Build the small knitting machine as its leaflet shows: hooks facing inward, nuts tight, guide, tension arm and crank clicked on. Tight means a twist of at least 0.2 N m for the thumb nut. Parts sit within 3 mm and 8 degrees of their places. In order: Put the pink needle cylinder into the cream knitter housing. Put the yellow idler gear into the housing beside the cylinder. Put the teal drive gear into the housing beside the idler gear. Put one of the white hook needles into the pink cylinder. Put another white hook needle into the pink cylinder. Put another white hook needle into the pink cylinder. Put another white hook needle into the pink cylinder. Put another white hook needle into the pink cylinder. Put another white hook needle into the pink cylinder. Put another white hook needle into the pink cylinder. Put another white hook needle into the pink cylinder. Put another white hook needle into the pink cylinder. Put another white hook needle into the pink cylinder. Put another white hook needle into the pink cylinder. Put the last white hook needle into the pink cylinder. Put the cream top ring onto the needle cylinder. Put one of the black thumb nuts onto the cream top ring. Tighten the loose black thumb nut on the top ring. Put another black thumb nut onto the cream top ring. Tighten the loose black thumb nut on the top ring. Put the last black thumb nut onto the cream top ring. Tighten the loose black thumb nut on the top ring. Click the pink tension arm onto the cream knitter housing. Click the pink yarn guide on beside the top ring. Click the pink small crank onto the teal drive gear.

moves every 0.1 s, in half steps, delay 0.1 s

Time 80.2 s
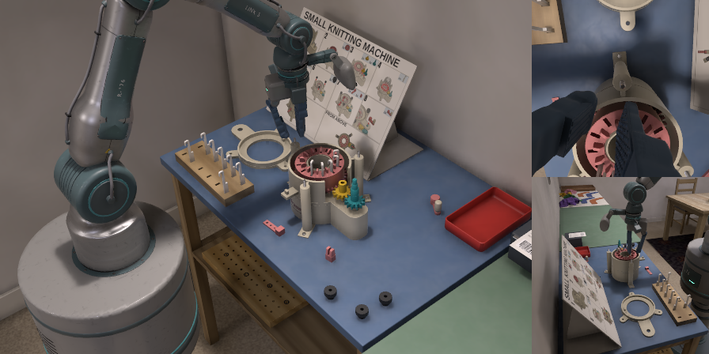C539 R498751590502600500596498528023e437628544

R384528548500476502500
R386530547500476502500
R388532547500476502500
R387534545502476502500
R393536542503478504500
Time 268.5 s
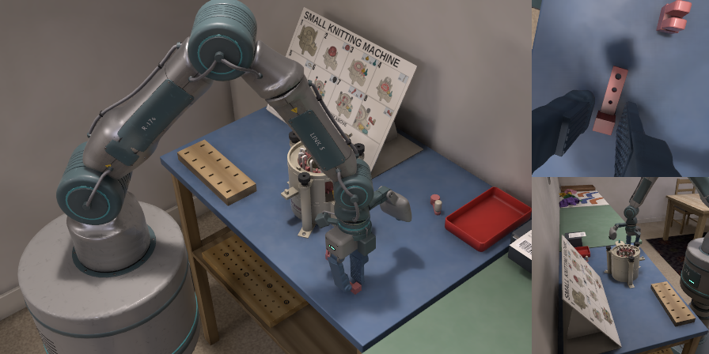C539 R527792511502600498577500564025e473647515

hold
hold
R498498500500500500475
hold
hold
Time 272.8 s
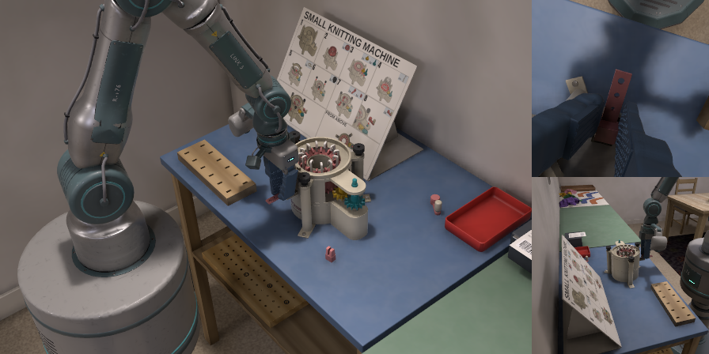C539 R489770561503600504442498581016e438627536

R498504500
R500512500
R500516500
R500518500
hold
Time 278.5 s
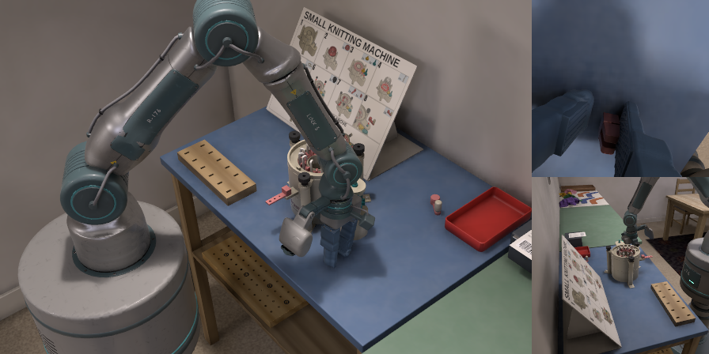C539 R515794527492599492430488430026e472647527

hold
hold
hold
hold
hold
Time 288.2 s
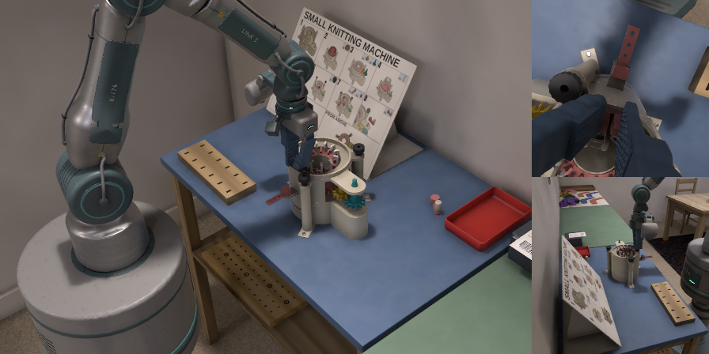C539 R498755567498600502440497580014e437626536

hold
hold
R498492500500500500510
R498492500500500500509
hold
R498494500
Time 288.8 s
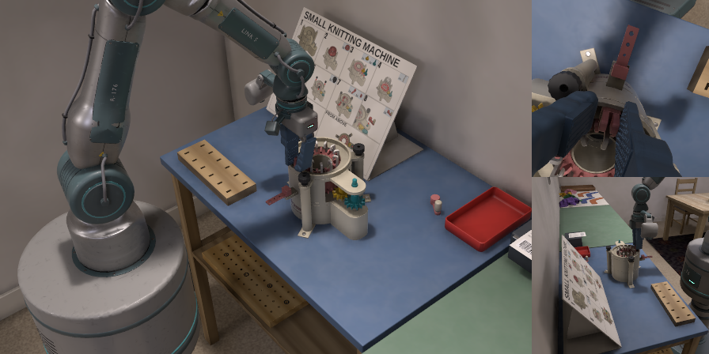C539 R498755567498600503440497580023e436626535

hold
hold
hold
R502468500500498500500
R514442502500494500508
R557452504500480500500
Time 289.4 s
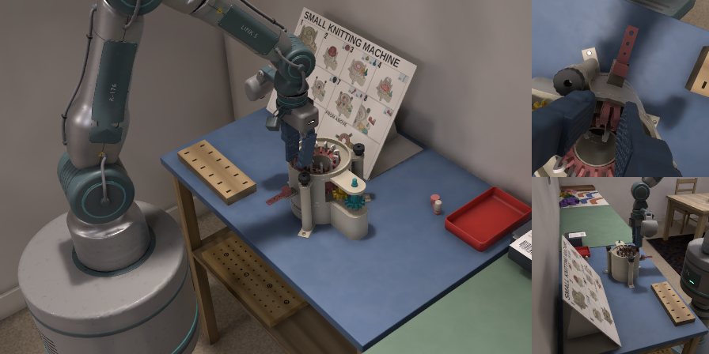C539 R498753567497600502440496580023e435626535

R600482505500466500500
R625506508500458502500
R628514507502458502500
R625518508502458500500
R623524508502458500500
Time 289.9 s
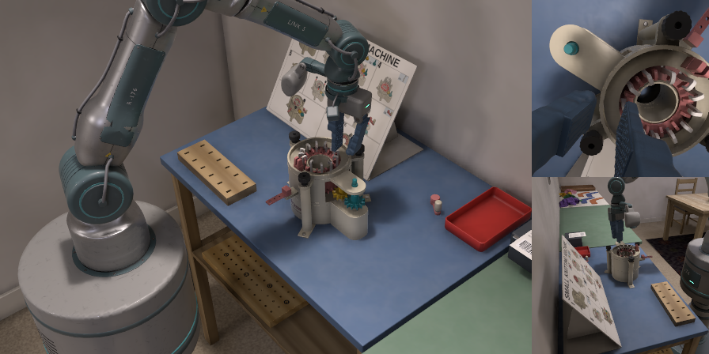C539 R527748569495600502417494556023e451633538

R614542507502460498500
R608564506502462498500
R600578507500464498500
R596584506500468500500
R592586506502468498500
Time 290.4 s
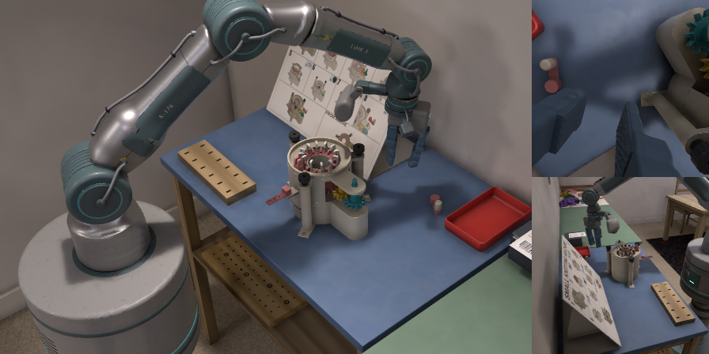C539 R554761570493600501404493527031e476655543

R588586507502470498500
R570576506502476498500
R547562505502484498500
R521534503
R504510501500496498500
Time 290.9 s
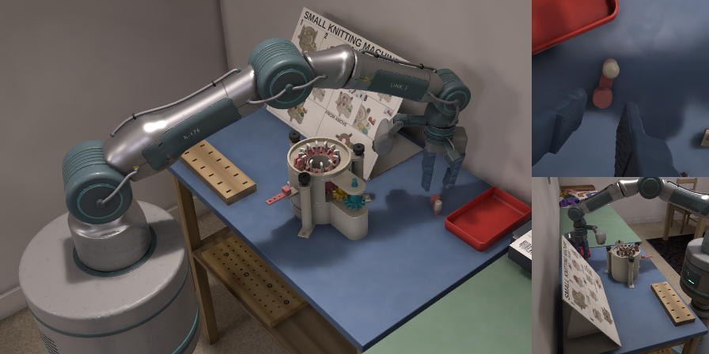C539 R575783571492600501400492502031e493683546

hold
R496498501500500498500
hold
hold
R498512500
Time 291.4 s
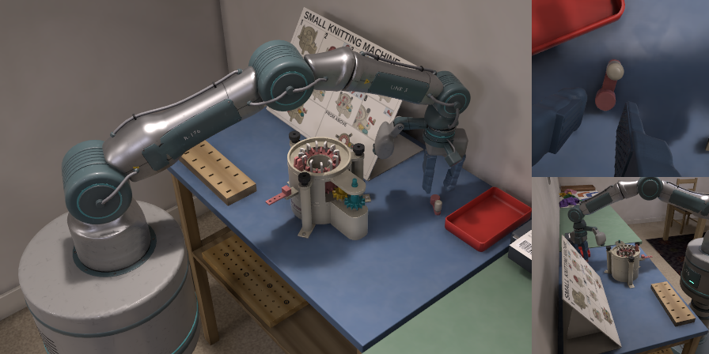C539 R575783571493600500400493502031e493684546

R498526500
R496534501500498500500
R498532500
R498528500
R502524500
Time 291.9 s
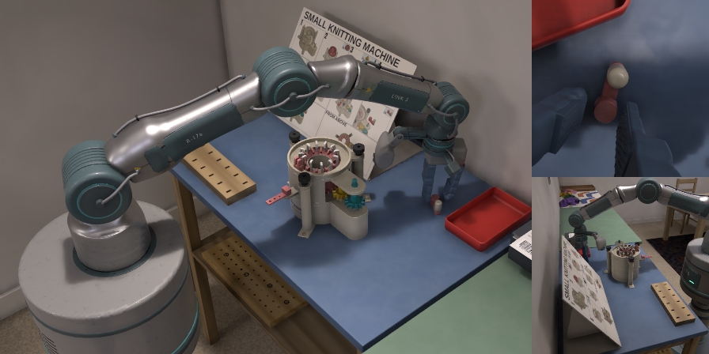C539 R575791571493600500400493501031e495688547

R502512500
hold
hold
R496496501500500498469
hold
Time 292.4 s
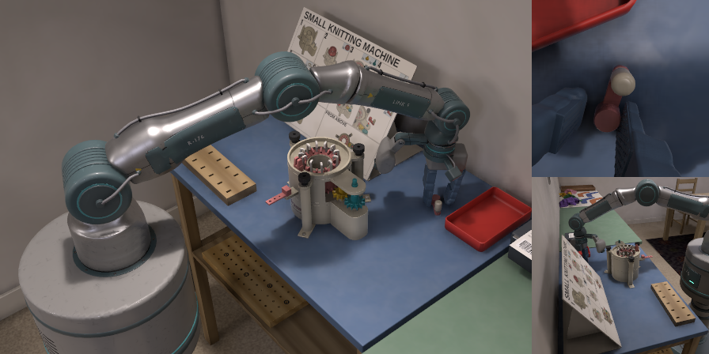C539 R576794571493600500400493501031e496691547

hold
hold
hold
hold
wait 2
R498472498
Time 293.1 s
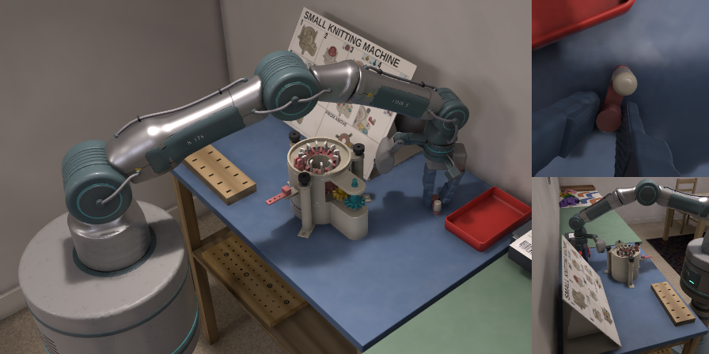C539 R576794571494600500400494501020e495691547

R494444499
R481420493500494500500
R463414483500488500500
R439416471500478500500
R419424462500470502500
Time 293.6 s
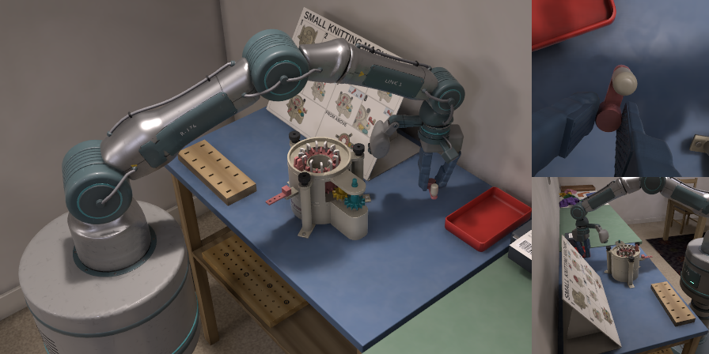C539 R571778569495600500400495495020e491678545

R409430457498466502500
R407430457498466502500
R407430459498464502500
R407432457498464502500
R406438455498464502500
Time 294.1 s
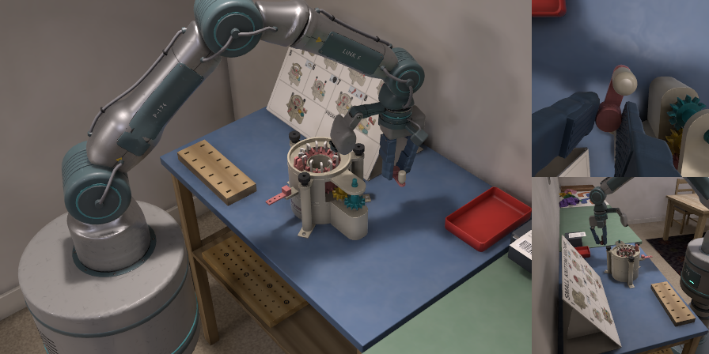C539 R550761559495600498406495467020e473650539

R407450457498466502500
R422476465498472502500
R444500474498478502500
R470508486
hold
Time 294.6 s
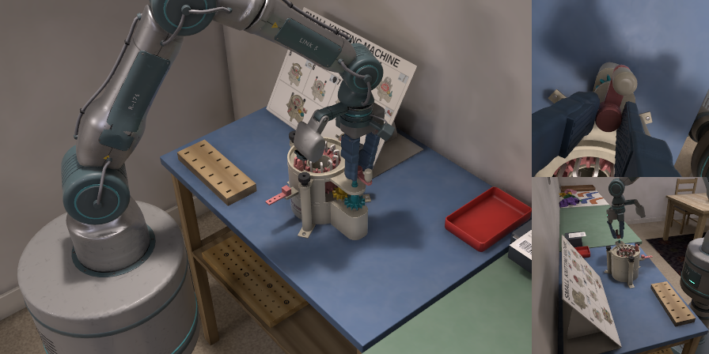C539 R528753549495600496419494441020e455635533

R496496501500500500500
R498496500
hold
R498500500
R498506502500498500500
R496512503498494502500
R496516503
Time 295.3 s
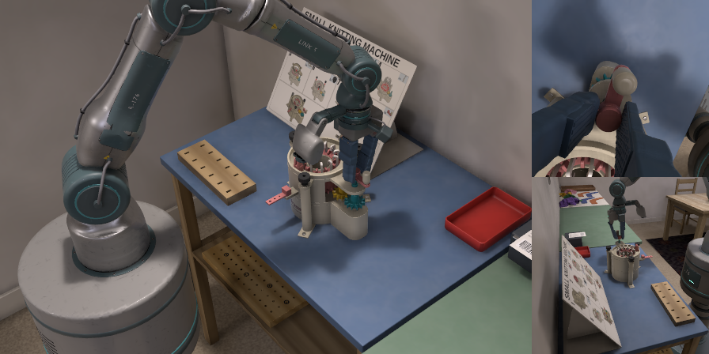C539 R528753549495600496419494441020e455635533

R498514500
R498508500
hold
hold
hold
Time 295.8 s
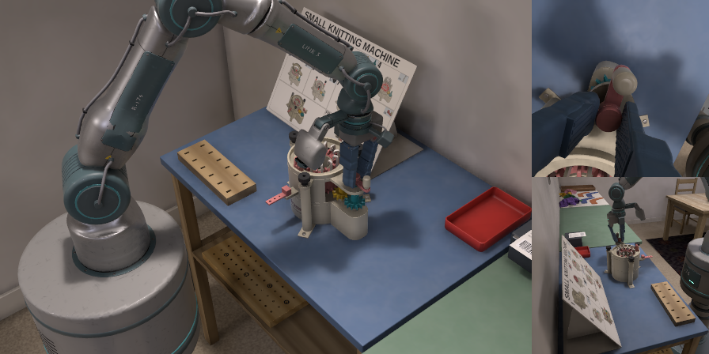C539 R528757550494600495421492439020e457636534

R498504500
R498512500
R498518500
R498522500
R498524500500500500500
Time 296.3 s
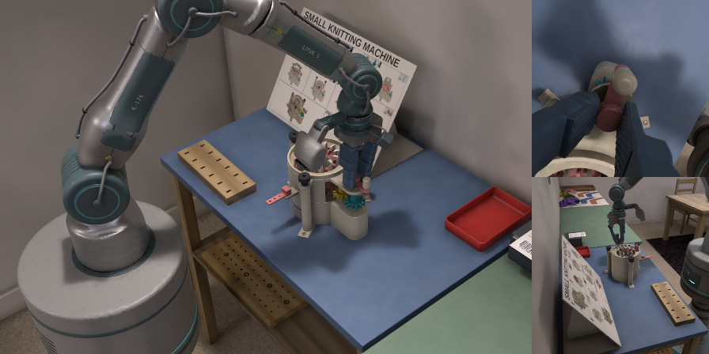C539 R528758550494600495421493439020e458637534

hold
hold
R498504500
R498490500
R498488500
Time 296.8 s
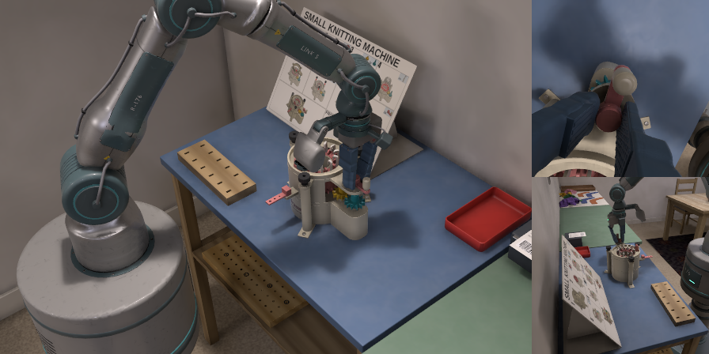C539 R528758550495600496421493439020e458637534

hold
hold
R498490500500500500510
R498490500500500500508
hold
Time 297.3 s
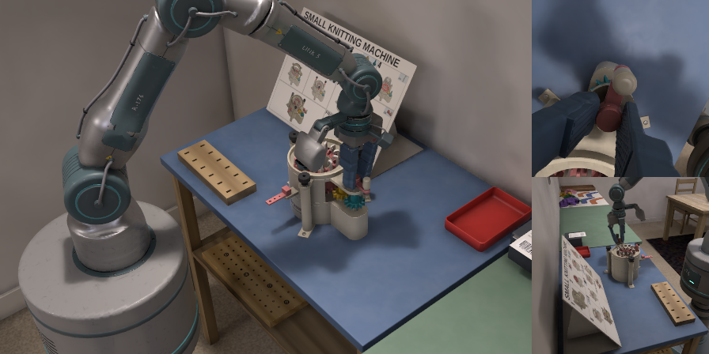C539 R528758549494600496421493439021e457636533

R498490500
hold
hold
hold
hold
R496474501
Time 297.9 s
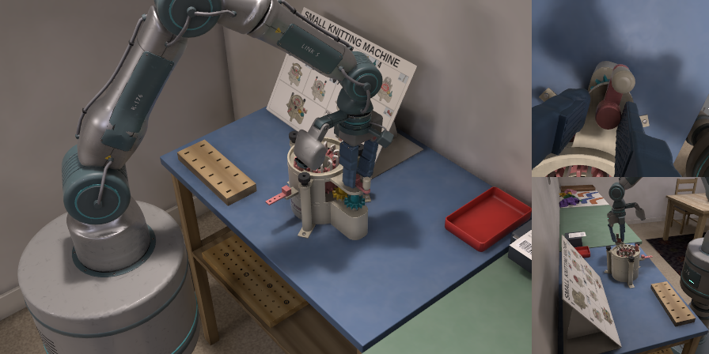C539 R528757549494600496421492439029e457636533

R496448499500500500540
R488424498502500498540
R479414495503500495540
R466408491503500493540
R460412490505500493540
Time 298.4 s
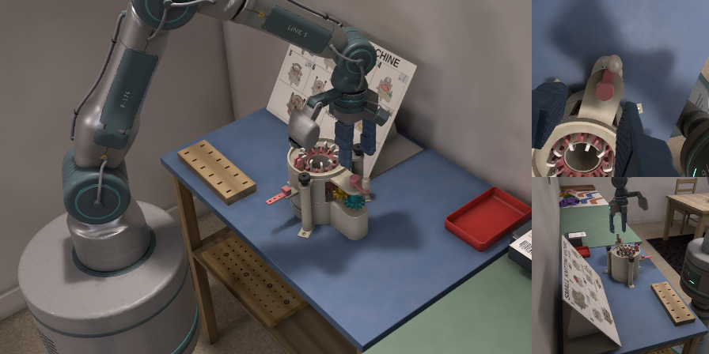C539 R525741549496600497421495439060e448631531

R462426491505500495520
R473446494503500495500
R485470496
hold
hold
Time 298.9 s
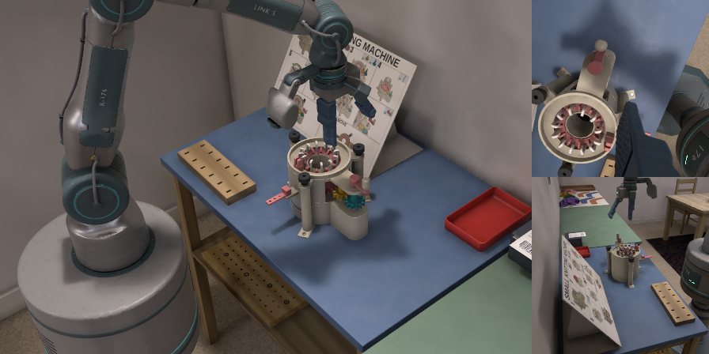C539 R518726547501600500421501439090e433624527

hold
hold
hold
hold
hold
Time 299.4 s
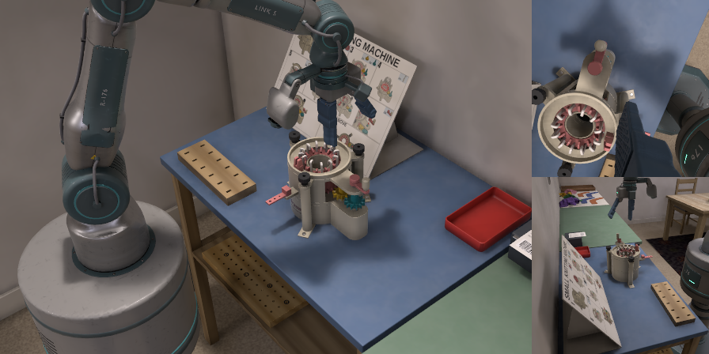C539 R519727547501600500421500439090e433624527

hold
hold
hold
hold
hold
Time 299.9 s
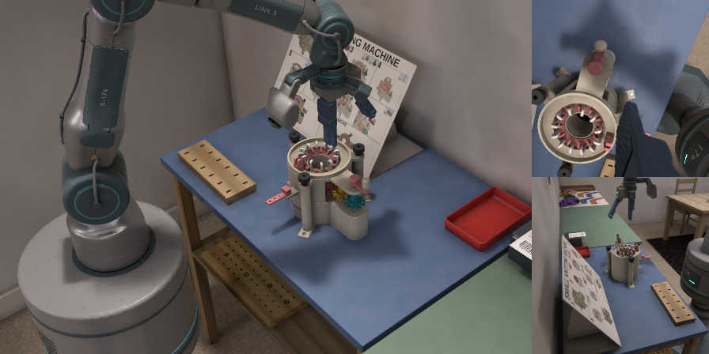C539 R519727547501600500421500439090e433624527

done
